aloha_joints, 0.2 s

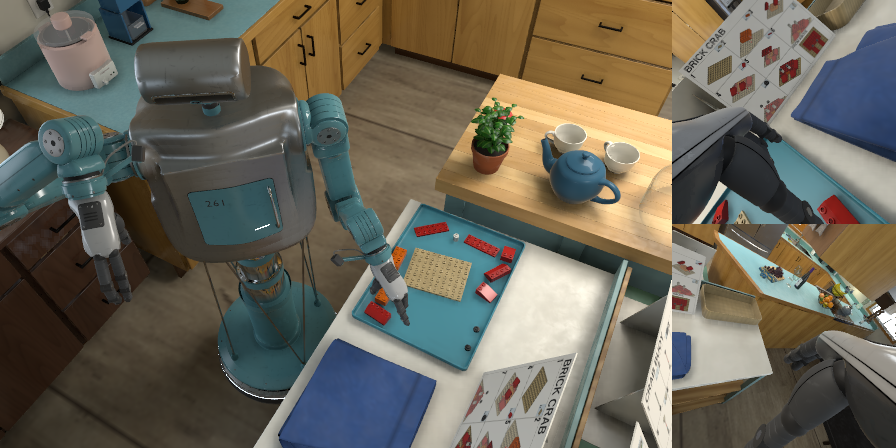R joints 123 36 -66 99 -94 110 -119, 443 -164 1370, 0 0 -100, 100 0 0, 96, tips 15 -12 123, 21 106 124, 4 106 125. L joints -2 5 7 138 -8 -97 22, 372 317 936, 2 -1 -100, -87 -49 -1, 71, tips 15 12 123, 15 -104 124, 6 -44 75. Torso joints 366. Base. Camera 1043 119 2130, -62 8 -78, 19 98 -6
[-0.029, 0.096, 0.126, 2.412, -0.136, -1.700, 0.376, 0.74, 0.015, 0.012, 0.123, 0.015, -0.104, 0.124, 0.006, -0.044, 0.075, 2.152, 0.624, -1.150, 1.728, -1.642, 1.917, -2.076, 1.00, 0.015, -0.012, 0.123, 0.021, 0.106, 0.124, 0.004, 0.106, 0.125, 0.366, 0.000, 0.000, 0.000]

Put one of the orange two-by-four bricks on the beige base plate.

[-0.043, 0.088, 0.132, 2.416, -0.158, -1.701, 0.371, 0.74, 0.015, 0.012, 0.123, 0.015, -0.106, 0.124, 0.007, -0.044, 0.075, 2.152, 0.624, -1.150, 1.728, -1.642, 1.917, -2.076, 1.00, 0.015, -0.012, 0.123, 0.021, 0.106, 0.124, 0.004, 0.106, 0.125, 0.366, 0.000, 0.000, 0.000]
